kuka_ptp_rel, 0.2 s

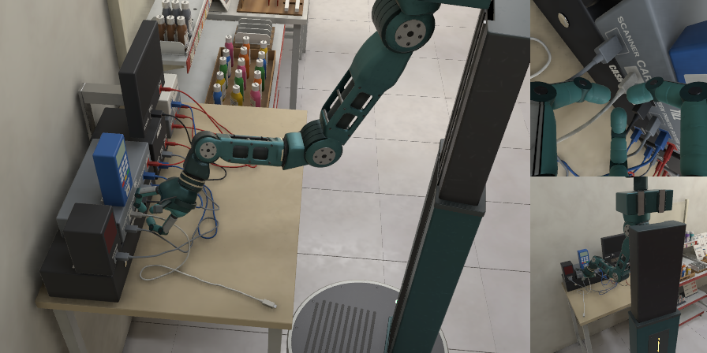R joints -22 19 82 28 -72 55, 594 230 123, 74 10 -67, 47 -79 40, 21, tips 0 -19 136, 16 9 137, -16 9 136. Torso joints 789. Base. Camera 69 1140 1220, 18 -70 -69, -97 -26 1

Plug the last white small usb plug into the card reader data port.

PTP_REL {A1 -0.38, A2 -1.44, A3 4.57, A4 -0.61, A5 -2.58, A6 1.84}
GRIP(20.5)
